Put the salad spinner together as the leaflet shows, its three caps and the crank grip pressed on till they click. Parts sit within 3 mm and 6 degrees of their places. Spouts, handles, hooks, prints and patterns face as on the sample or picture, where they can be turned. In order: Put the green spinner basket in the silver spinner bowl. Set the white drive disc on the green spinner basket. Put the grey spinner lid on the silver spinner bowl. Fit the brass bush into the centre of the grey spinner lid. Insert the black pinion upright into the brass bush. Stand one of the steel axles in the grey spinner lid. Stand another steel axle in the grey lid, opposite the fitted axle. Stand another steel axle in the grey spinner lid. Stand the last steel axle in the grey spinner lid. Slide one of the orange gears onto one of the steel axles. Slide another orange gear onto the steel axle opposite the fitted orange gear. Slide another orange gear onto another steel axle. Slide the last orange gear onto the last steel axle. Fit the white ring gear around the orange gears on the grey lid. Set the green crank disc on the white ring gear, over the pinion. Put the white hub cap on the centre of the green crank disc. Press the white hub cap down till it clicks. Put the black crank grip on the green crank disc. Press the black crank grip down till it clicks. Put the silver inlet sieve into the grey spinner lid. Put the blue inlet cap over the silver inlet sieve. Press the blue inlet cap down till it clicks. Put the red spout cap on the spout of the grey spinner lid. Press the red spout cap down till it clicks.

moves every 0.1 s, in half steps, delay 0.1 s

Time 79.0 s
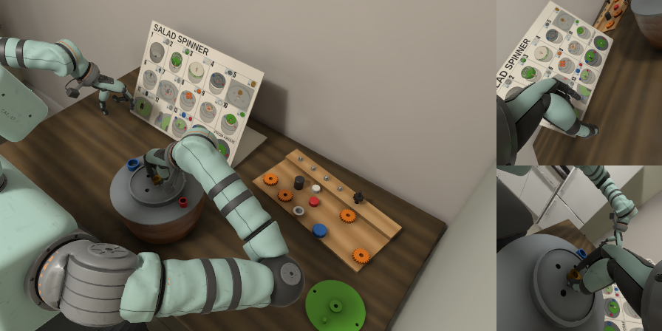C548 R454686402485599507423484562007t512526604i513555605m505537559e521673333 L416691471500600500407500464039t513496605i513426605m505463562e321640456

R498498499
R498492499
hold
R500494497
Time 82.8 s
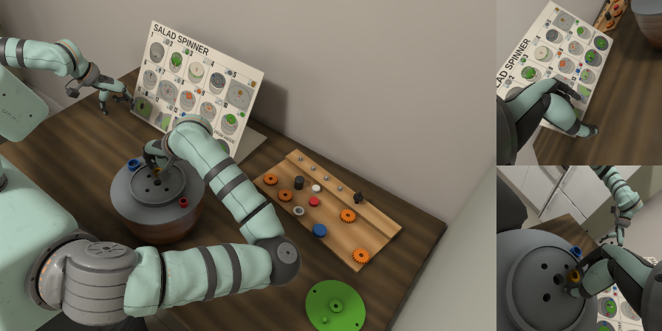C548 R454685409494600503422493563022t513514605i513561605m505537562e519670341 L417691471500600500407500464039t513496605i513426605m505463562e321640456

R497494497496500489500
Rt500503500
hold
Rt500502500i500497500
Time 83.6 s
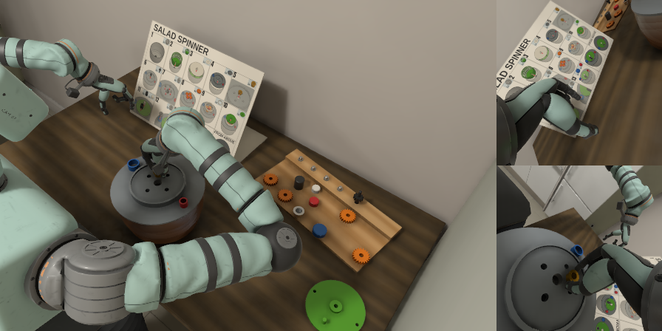C548 R453685409500600500422500563013t513521605i513557605m505537562e519665345 L416691471500600500407500464039t513496605i513426605m505463562e321640456

Rt500504500i500495500
Rt500500499i500498500
Rt500502499i500497499m500500499
Rm500500498
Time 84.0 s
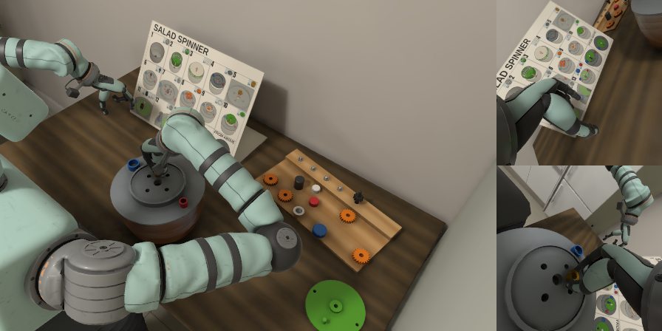C548 R453685409500600500422500563010t513523605i513554606m505537562e519665345 L416691471500600500407500464039t513496605i513426605m505463562e321640456

Rt500505499i500496499
hold
Rm500500499
hold
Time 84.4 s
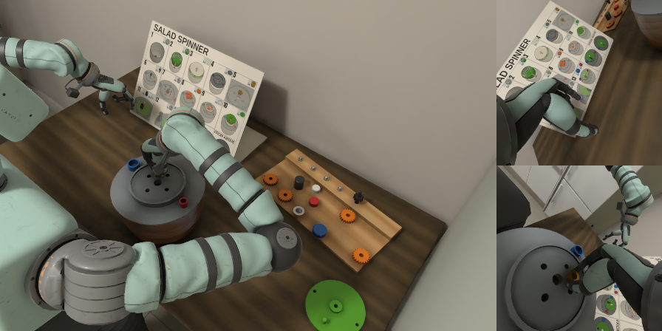C548 R453685409500600500422500563009t513523604i513554606m505537560e519665345 L416691471500600500407500464039t513496605i513426605m505463562e321640456

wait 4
R500494497
R500492497
R500492487
R501492474
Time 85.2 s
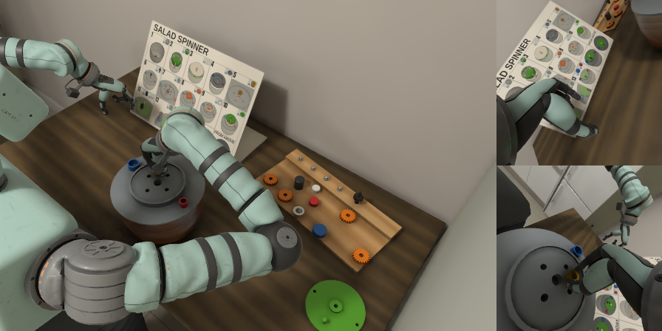C548 R453684409500600500422500563009t513523604i513554606m505537560e520665345 L416691471500600500407500464039t513496605i513426605m505463562e321640456

R503496469
R503498471
R503500481
R499502492
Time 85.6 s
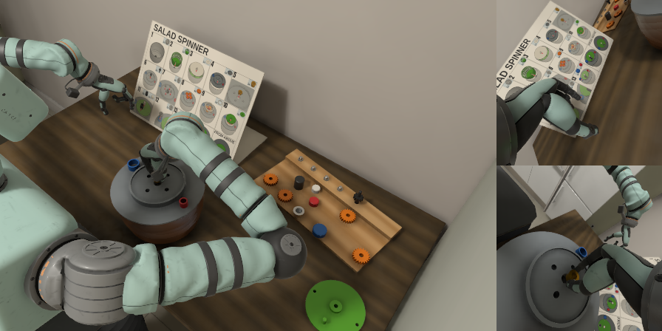C548 R454684403500600501422500563009t512523604i513554606m505537560e521664341 L416691471500600500407500464039t513496605i513426605m505463562e321640456

hold
hold
hold
hold
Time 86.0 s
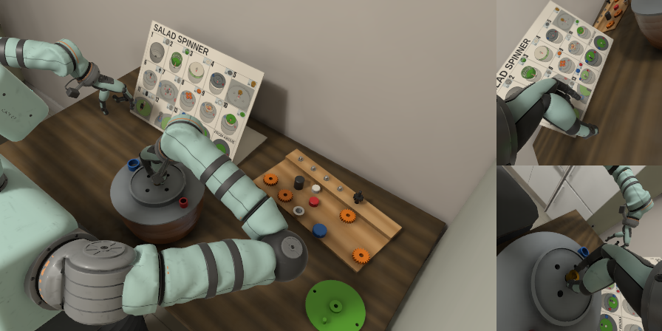C548 R454684402500600500422500563009t512523604i513554606m505537560e521664340 L416691471500600500407500464039t513496605i513426605m505463562e321640456

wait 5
R498500499
R498502499
R501504498
hold
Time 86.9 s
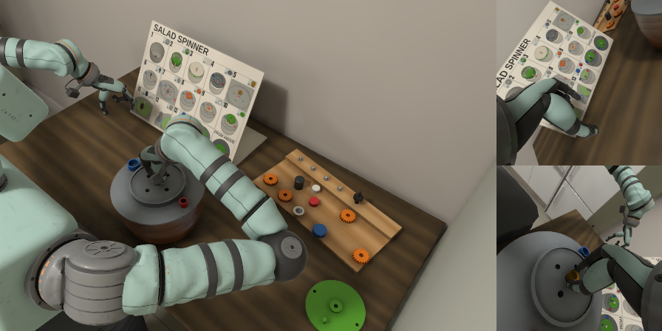C548 R454685403500600500422500563009t512523604i513554606m505537560e521665340 L416691471500600500407500464039t513496605i513426605m505463562e321640456

R500498497
hold
hold
hold
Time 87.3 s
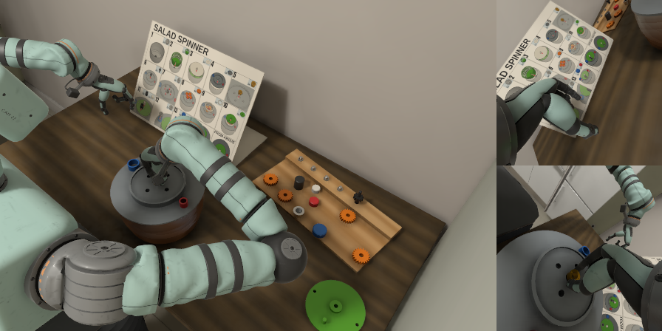C548 R454685403500600500422500563008t513524604i513553606m505537560e521665340 L416691471500600500407500464039t513496605i513426605m505463562e321640456

hold
hold
hold
R501496496
hold
hold
R500498497
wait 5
R500498497
R500500497
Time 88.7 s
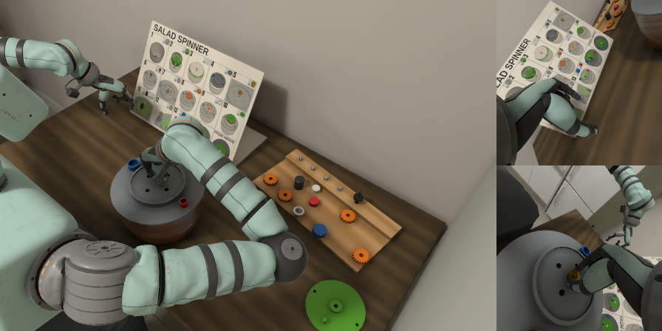C548 R454685402500600500422500563008t513524604i513553606m505537560e521665340 L416691471500600500407500464039t513496605i513426605m505463562e321640456

hold
R500500497
hold
hold
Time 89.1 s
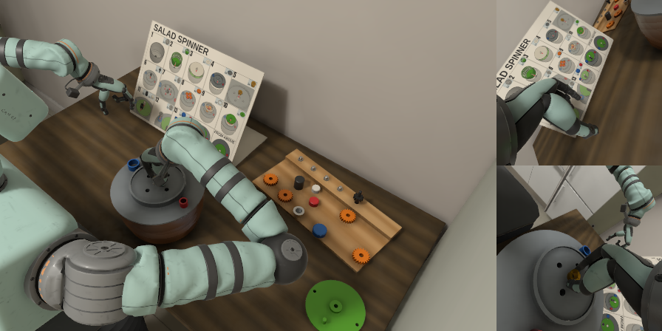C548 R454686402500600500422500563008t513524604i513553605m505537560e521665339 L416691471500600500407500464039t513496605i513426605m505463562e321640456

hold
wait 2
R498498499
R497498500
hold
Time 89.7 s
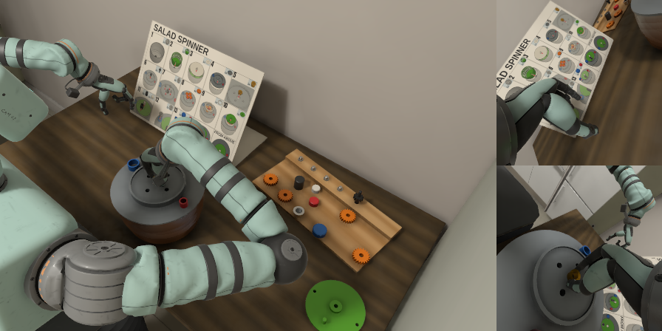C548 R454686402500600500422500563008t513524604i513553605m505537560e521665340 L416691471500600500407500464039t513496605i513426605m505463562e321640456

Rt500503500
hold
hold
hold
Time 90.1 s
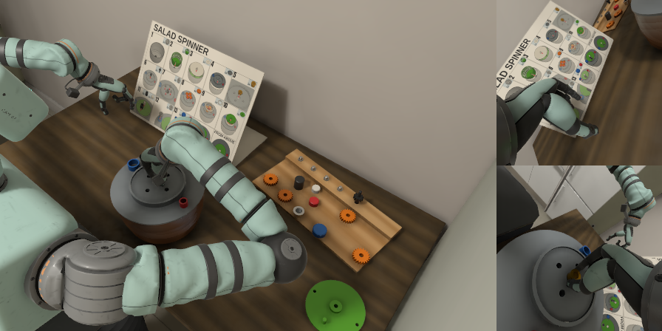C548 R454686403500600500422500563007t513525605i513553605m505537560e521665340 L416691471500600500407500464039t513496605i513426605m505463562e321640456

hold
hold
hold
R500498497
R498498496
hold
R500498497
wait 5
Rt500501500i500498500
Rt500499500i500499500
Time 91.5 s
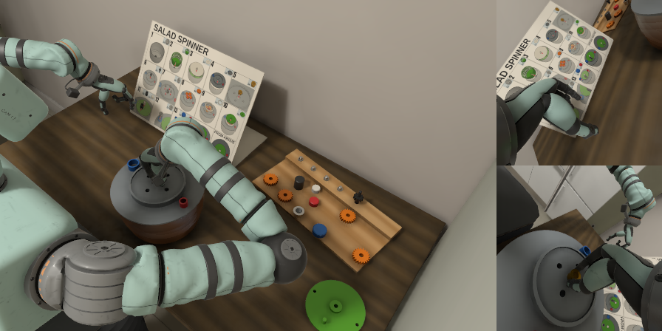C548 R454686402500600500422500563007t512525605i513553605m505537560e521665340 L416691471500600500407500464039t513496605i513426605m505463562e321640456

Ri500501500
Rt500499500i500502500
Rt500498500i500503500
Rt500497500i500504500
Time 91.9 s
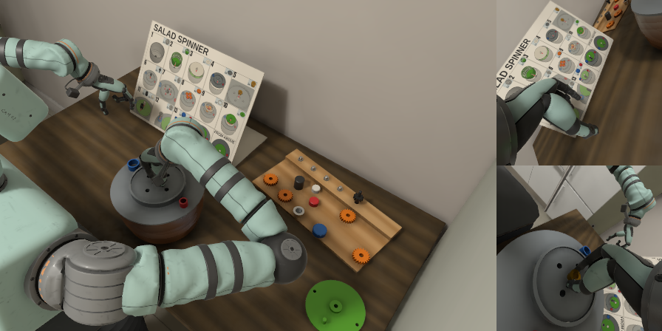C548 R454686402500600500422500563009t512523605i513553605m505537559e521665340 L416691471500600500407500464039t513496605i513426605m505463562e321640456

Rt501493500i500508500m500500501
Rt501493500i500508500m500500502
Ri499507500
Rt500498500i500505500
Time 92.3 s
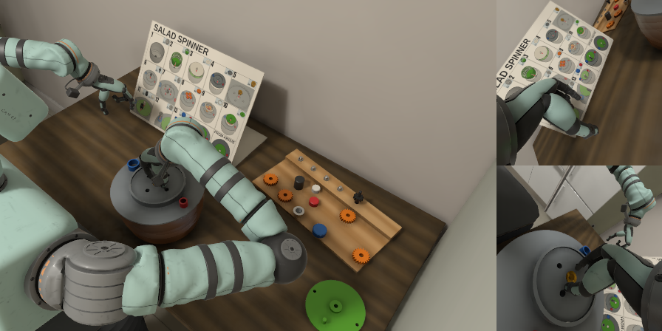C548 R454686402500600500422500563018t513518605i513560605m505537560e521665340 L416691471500600500407500464039t513496605i513426605m505463562e321640456

Rt500501500i500503500m500500501
R500496497i500499500
Rt500502500i500497500
hold
Ri500498500
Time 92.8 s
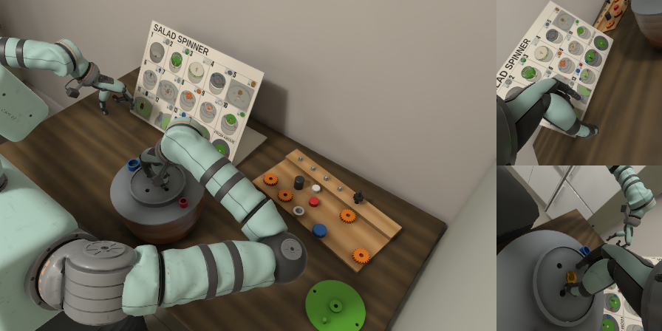C548 R454686402500600500422500563020t513517605i513563605m505537562e521665340 L416691471500600500407500464039t513496605i513426605m505463562e321640456

hold
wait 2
R500486497
R500476497
R500482497
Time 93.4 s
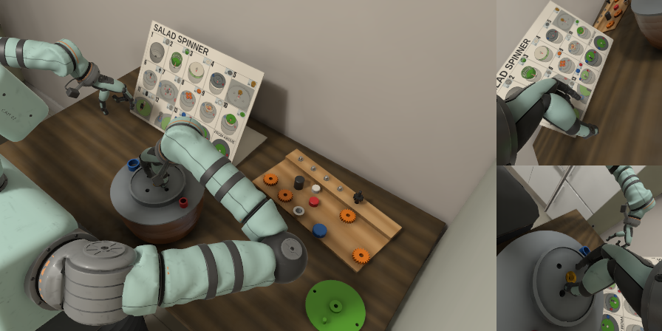C548 R454685402500600500422500563019t513518605i513561605m505537562e521664340 L416691471500600500407500464039t513496605i513426605m505463562e321640456

hold
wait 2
Rt499497500i500504501m500500504
Rt499489501i501513501m499501517
Rt500479500i503521500m499519535
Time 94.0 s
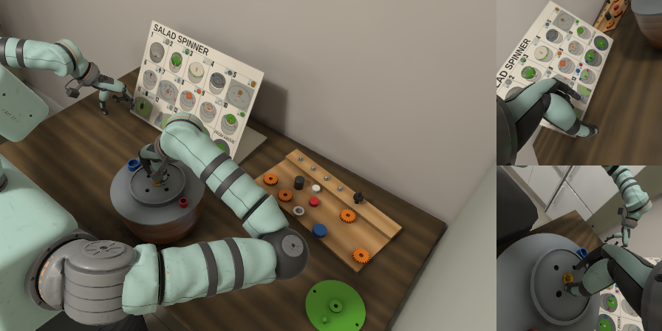C548 R454683402500600500422500563019t513517605i513562606m505537563e522663340 L416691471500600500407500464039t513496605i513426605m505463562e321640456

Rt500476498i506522498m499544537
Rt500482497m501549524
Rt500490498i504507498m501535507
Rm501517500
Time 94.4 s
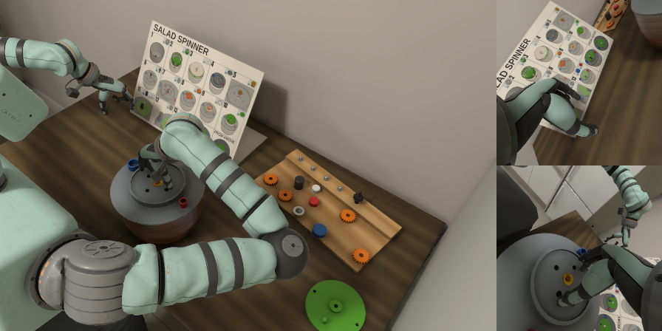C548 R454683402500600500422500563073t512494604i518586605m504573605e522663340 L416691471500600500407500464039t513496605i513426605m505463562e321640456

hold
hold
hold
R528492501500512500500t500507501i500495501m500497500
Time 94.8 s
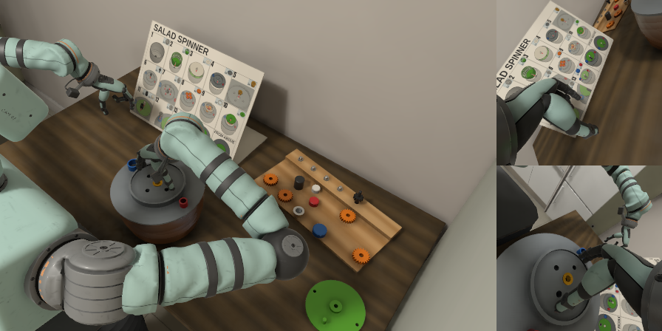C548 R454683402500600500422500563080t513489603i520589604m505590605e522663340 L416691471500600500407500464039t513496605i513426605m505463562e321640456

R560486504500524500500t500513501i500488501m500491500e513492461
R580482502500530500500t500515501i500485501m500487500e515490449
R590482503500534500500t500513500i500487500m500487500
R591486504500536500500t500513500i500488500m500488500
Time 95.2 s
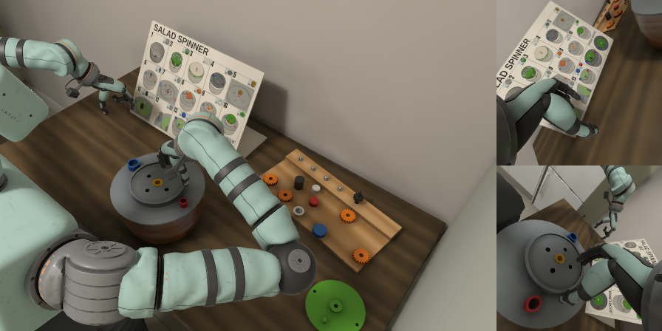C548 R465681403500600500433500574066t513501604i520578605m505581605e524661333 L416691471500600500407500464039t513496605i513426605m505463562e321640456

R590490506500536500500t500513500i500488500m500488500
R590496506501534498500t500507500i500495500m500488500
R593500506500534497500t500505500i500495500m500495500
R593504506498536499500m500495500
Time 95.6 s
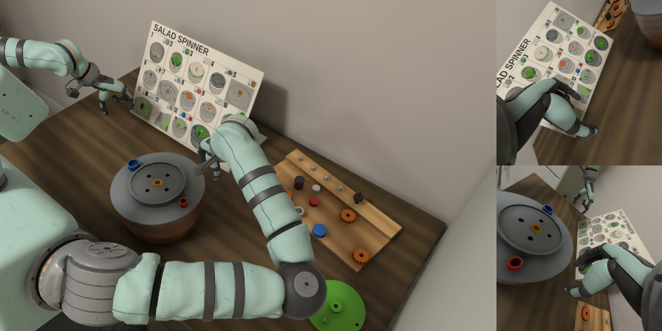C548 R488679405499600500458500591036t513515604i520564605m505565605e526657321 L416691471500600500407500464039t513496605i513426605m505463562e321640456

R591508504501536498500t500505500i500497500m500498500
R590512506501536498500t500501500i500499500
R590516506500536500500t501507499i500496500m500497500
R590518506500536500500t500499500i500501500m500499500e498512493
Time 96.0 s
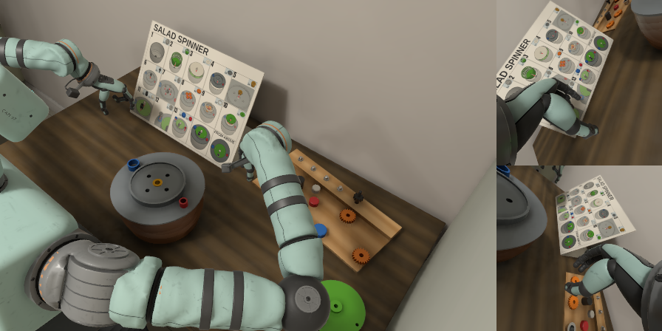C548 R509682407499600500484500599030t513518604i520561605m505562605e526656314 L417691470500600500407500464039t513496605i513426605m505463562e321640456

R590518506500536497500t500498500i500501500e498514499
R590518506500536497500
R590518506501536498500
R590518506501536498500
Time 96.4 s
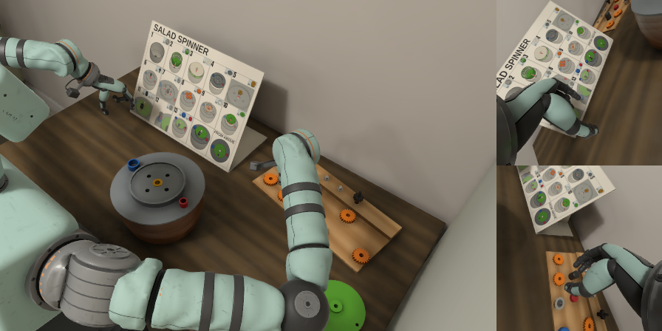C548 R530686408499600500512500599031t513518604i520561605m505561605e526658313 L417691471500600500407500464039t513496605i513426605m505463562e321640456

R589518507500536497500
R589516507500536497500
R589518507501536498500
R589518507501536498500
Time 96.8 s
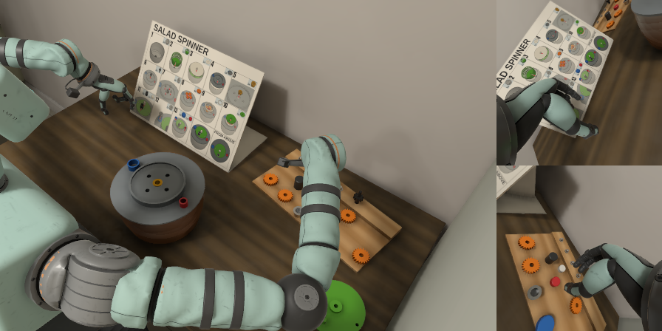C548 R548690409499600500536500593031t513517604i520561605m505561605e526659316 L417691470500600500407500464039t513496605i513426605m505463562e321640456

R589518507500536497500
R589518507500536497500
R583518508500536497500
R563526507500532497500
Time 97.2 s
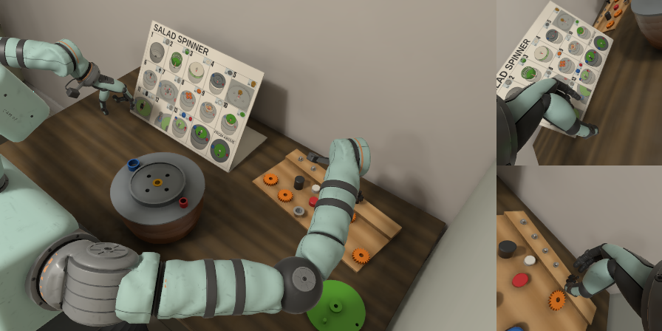C548 R571696411499600500563501578031t513517604i520561605m505561605e525661325 L417691470500600500407500464039t513496605i513426605m505463562e321640456

R539532504501526498500
R516522503501516498500
hold
hold
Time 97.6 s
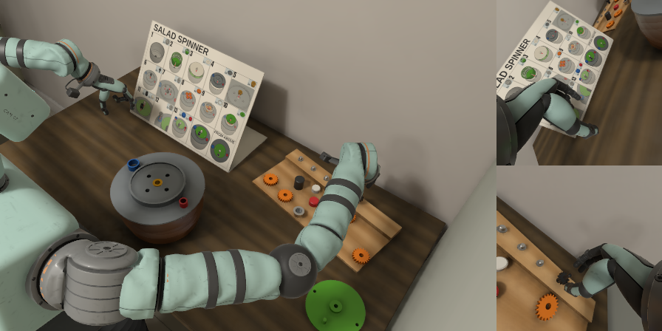C548 R579701412499600500574500567031t513517604i520561605m505561605e524662332 L417691471500600500407500464039t513496605i513426605m505463562e321640456

hold
hold
hold
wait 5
R502512501
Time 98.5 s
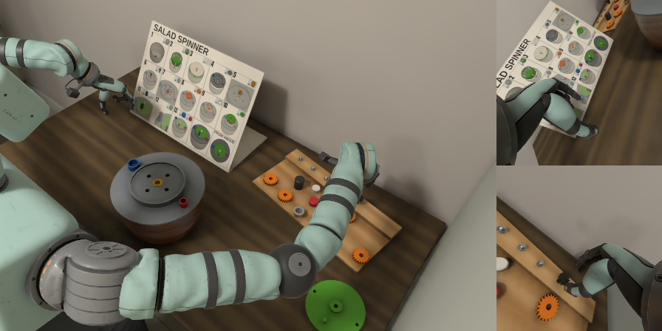C548 R578701412500600500574500567031t513517604i520561605m505561605e524662332 L417691470500600500407500464039t513496605i513426605m505463562e321640456

R505528504
R505532504
R500530503
R500524500
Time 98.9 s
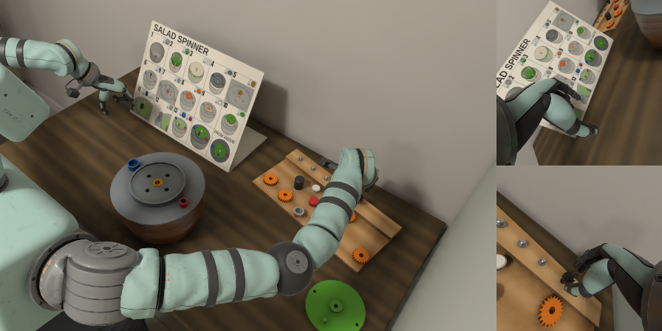C548 R580708413499600500574500567031t513517604i520561605m505561605e523664334 L417691471500600500407500464039t513496605i513426605m505463562e321640456

R498516499
R497508497
hold
hold
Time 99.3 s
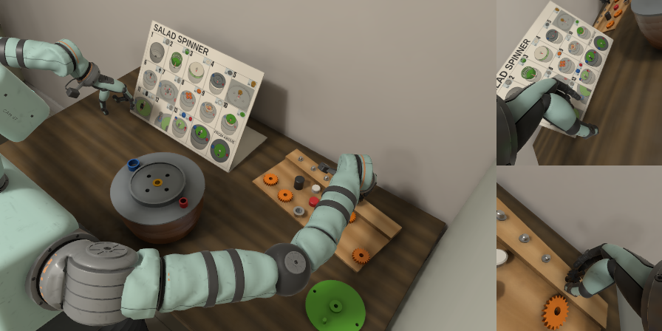C548 R580711413500600500574500567031t513517604i520561605m505561605e522666335 L417691470500600500407500464039t513496605i513426605m505463562e321640456

Rt500502500i500497500m500498500
Rt500505500i500495500m500495500
hold
Rt500504500i500495500m500495500
Rt500504500i500495500m500495500
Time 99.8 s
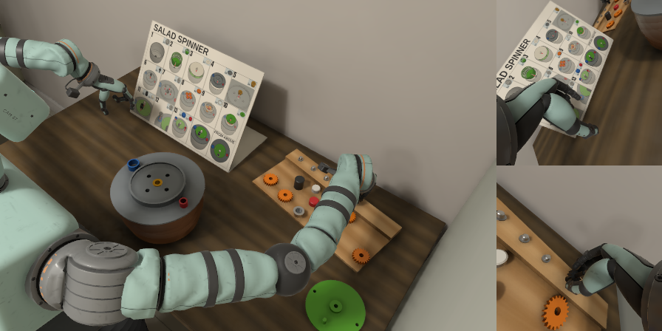C548 R580711413500600500574500567022t513522604i520557605m505557605e522667335 L417691470500600500407500464039t513496605i513426605m505463562e321640456

Rt500504500i500495500m500495500
Rt500499500i500495500m501500500
Ri500495500
Rt500504499i500499499m500498499
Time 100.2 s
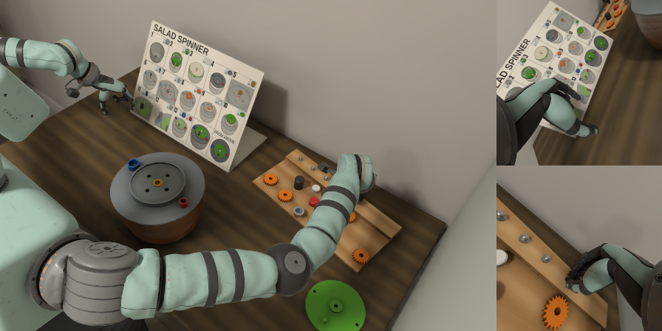C548 R580711413500600500574500567018t513523605i520552606m505554606e522666335 L417691470500600500407500464039t513496605i513426605m505463562e321640456

Rt501510498i499499499m500495499
Rt501509498m500496499
Ri500498499
Ri500497499m499495498
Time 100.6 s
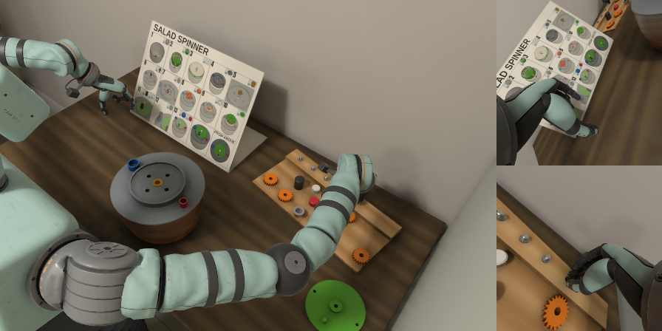C548 R580711413500600500574500567016t513524604i520552605m506554606e522666335 L417691470500600500407500464039t513496605i513426605m505463562e321640456

hold
hold
R498468499500496500500
R494442498500490500500
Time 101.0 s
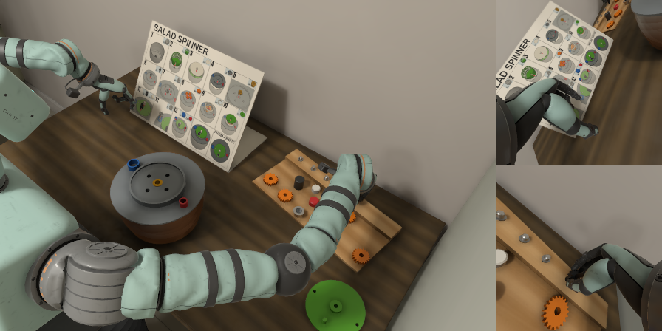C548 R580711413500600500574500567016t513524604i520552605m505554605e522666335 L417691470500600500407500464039t513496605i513426605m505463562e321640456

R471440494498478499500
R444450492500468500500
R426460491500464500500t499508498
R418468491500464500500i500498500m500494498
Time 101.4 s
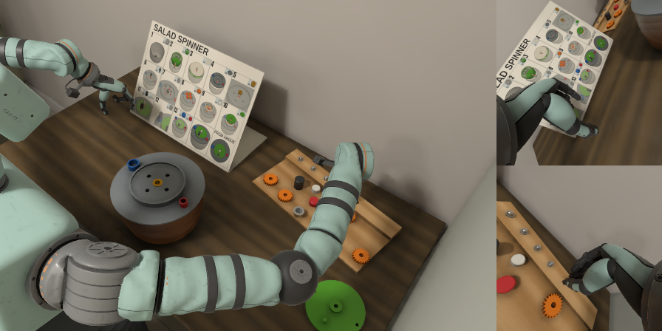C548 R574700413500600500563500578014t514525604i520549604m505554605e524663329 L417691471500600500407500464039t513496605i513426605m505463562e321640456

R413470491500462503500t499509498
R413470491500462503500
R413470491499462502500t499509498i499498499m500492497
R413470491499462502500
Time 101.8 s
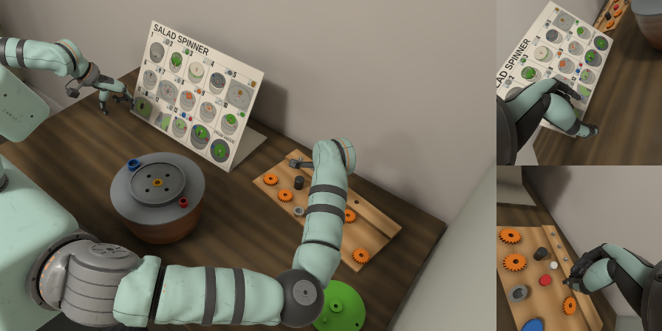C548 R555693411501600500539499592013t514526604i520548605m505554606e526662320 L417691470500600500407500464039t513496605i513426605m505463562e321640456

R413472491500462503500
R413472491500462503500
R413470491499462502500
R413468491499462502500
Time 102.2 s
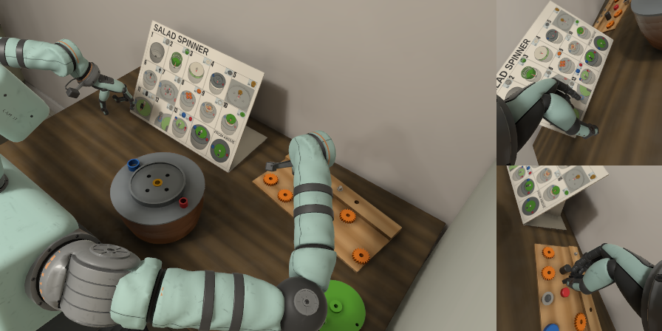C548 R534687409501600500508500600012t513526604i519548604m505554606e526660315 L417691470500600500407500464039t513496605i513426605m505463562e321640456

R413470491500462503500t498510497i500499500
R413470491500464503500
R413470491499464502500
R413470491499462502500
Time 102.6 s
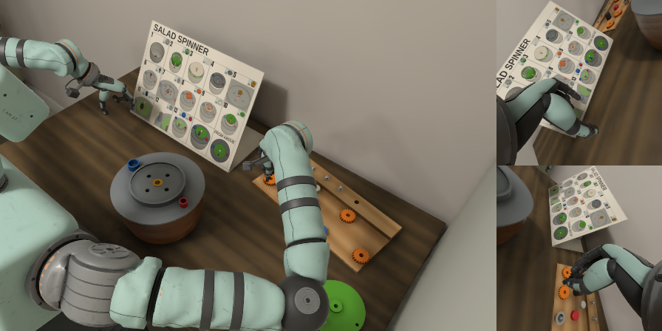C548 R515680408501600500480500598012t512526604i519548604m505554606e526658315 L417691470500600500407500464039t513496605i513426605m505463562e321640456

R414472490499462502500
R416472491500462503500
R417476492500462503500
R417478492499462502500
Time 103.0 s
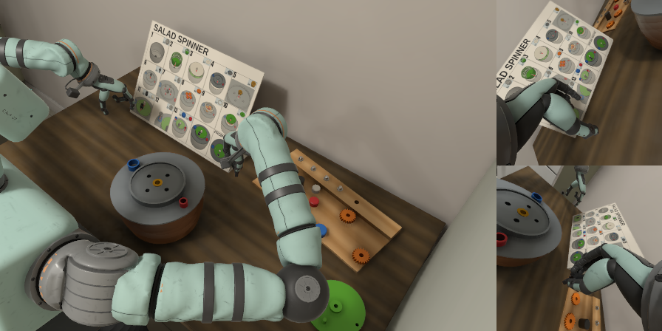C548 R499675406500600500456500590012t512526604i519547604m505554606e527656319 L417691471500600500407500464039t513496605i513426605m505463562e321640456

R413480491499462502500
R408484490502462501500
R406488490502464501500
R406492490499464502500
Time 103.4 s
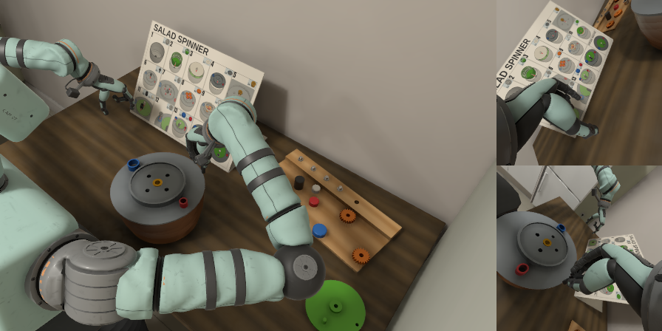C548 R477672404500600500430500571012t512526604i519547604m505554606e526655328 L417691471500600500407500464039t513496605i513426605m505463562e321640456

R408494490499462502500
R413498491499464502500
R433512492500466503500t500508498
R456522493502472501500t500509498
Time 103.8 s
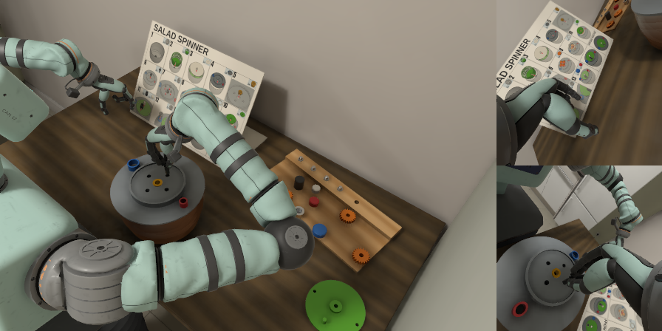C548 R460671403501600499415501552012t512526604i519547604m505554606e523655341 L416691471500600500407500464039t513496605i513426605m505463562e321640456

R478516495502484501500t500508498e487526518
Rt500506498i500501500e493516508
hold
Rm500493497
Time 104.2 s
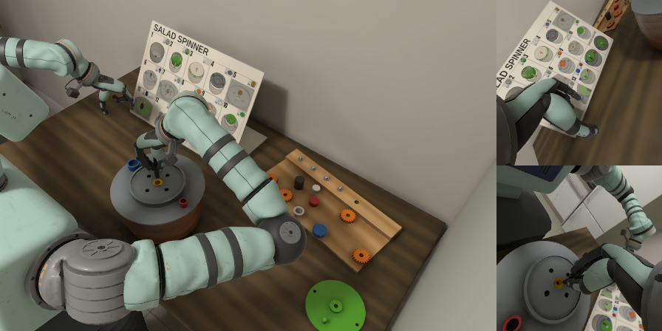C548 R454675402500600500408500540013t512525604i519548604m505554606e521659346 L416691471500600500407500464039t513496605i513426605m505463562e321640456

R500496497500500500500t499504499m500495498
hold
hold
hold
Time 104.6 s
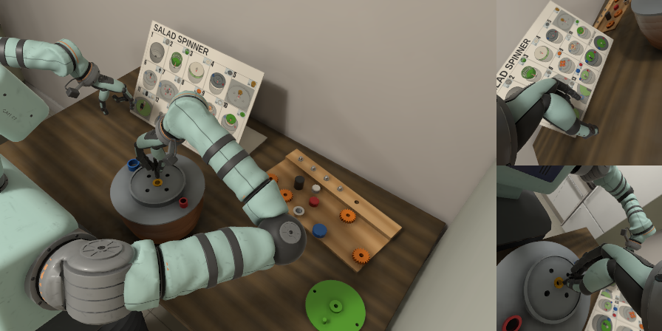C548 R454675402500600500408500540014t512524604i519548604m505553605e521659346 L416691471500600500407500464039t513496605i513426605m505463562e321640456

hold
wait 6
R501500498500508500500
R501502498499524502500
R500502497497534503500
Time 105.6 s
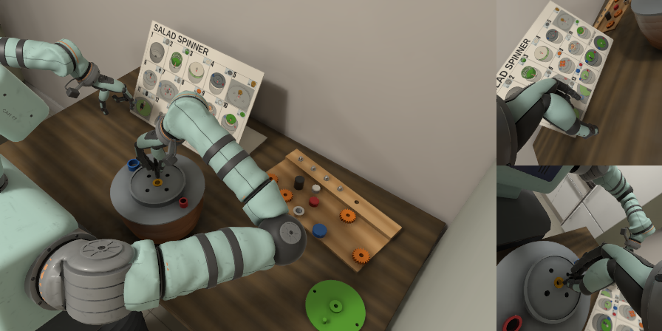C548 R454675402500600500409500542014t512524604i519548604m505553605e521659345 L416691471500600500407500464039t513496605i513426605m505463562e321640456

R498504496497536503500
R498504496497536503500
R500504497500536503500t500506499
R500504500500534503500t500505499
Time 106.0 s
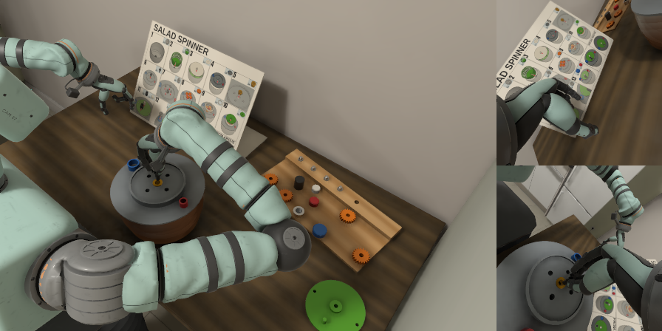C548 R454676402497600498424499565014t512524604i519548604m505553605e522658342 L416691471500600500407500464039t513496605i513426605m505463562e321640456

R500504497500530503500
R500504497499520502500
R500506497e498512499
R500508497500502500500
